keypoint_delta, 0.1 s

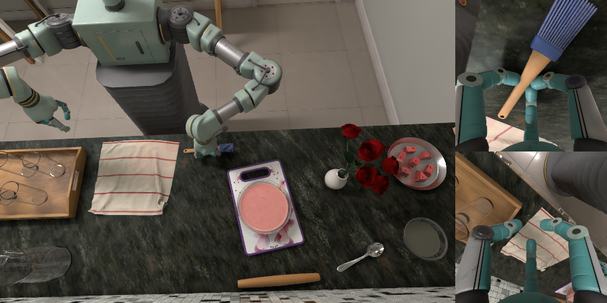R -622 790 418, 0 100 0, 98 0 20, 34, tips 0 -25 147, 21 12 146, -22 13 147. L -119 989 373, 0 100 0, 90 0 -44, 11, tips 0 8 132, 21 -14 132, -6 -3 131. Base. Camera 1899, -4 93 36, 100 4 0

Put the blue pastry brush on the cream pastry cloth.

R500500500504500501496500499t500500500i500500500m500500500 L500483500490501504509501495t500494496i491507495m507503495 B500500500
